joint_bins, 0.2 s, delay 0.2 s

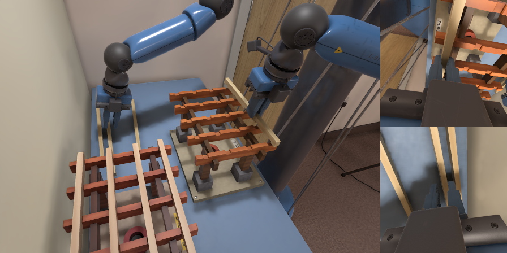R joints -15 18 57 -4 -61 -76, 567 -100 815, 25 1 -97, 97 4 25, 18. L joints -30 -36 136 9 -94 121, 202 103 965, 1 -20 -98, 100 0 1, 10. Torso joints 816. Base. Camera 515 464 1299, -27 -69 -68, -95 30 8

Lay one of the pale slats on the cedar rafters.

128 128 128 128 128 128 48 127 127 126 127 132 128 0 128 128 128 128
